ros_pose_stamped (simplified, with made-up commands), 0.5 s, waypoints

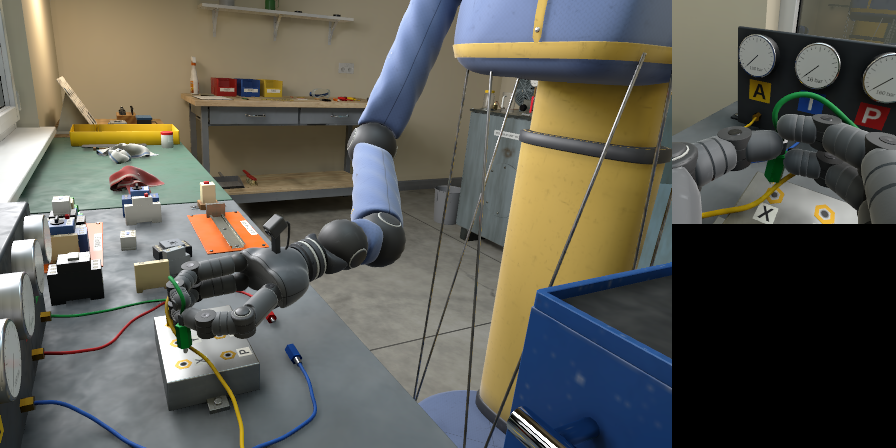R 830 136 105, 97 21 -12, 22 -97 6, 0, tips 0 -12 159, 15 4 160, -15 11 161. Camera 933 647 391, -49 -81 -31, -86 51 5
pose: {position: {x: 0.8299, y: 0.1360, z: 0.1055}, orientation: {x: -0.742, y: -0.100, z: -0.661, w: 0.051}}
gripper: {position: 0.0000}
thumb: {thumb_x: 0.0000, thumb_y: -0.0125, thumb_z: 0.1586}
index: {index_x: 0.0152, index_y: 0.0039, index_z: 0.1605}
middle: {middle_x: -0.0152, middle_y: 0.0107, middle_z: 0.1608}

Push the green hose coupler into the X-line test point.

pose: {position: {x: 0.8321, y: 0.1333, z: 0.1064}, orientation: {x: -0.739, y: -0.108, z: -0.664, w: 0.043}}
thumb: {thumb_x: 0.0000, thumb_y: 0.0034, thumb_z: 0.1484}
index: {index_x: 0.0152, index_y: -0.0090, index_z: 0.1523}
middle: {middle_x: -0.0152, middle_y: -0.0042, middle_z: 0.1525}
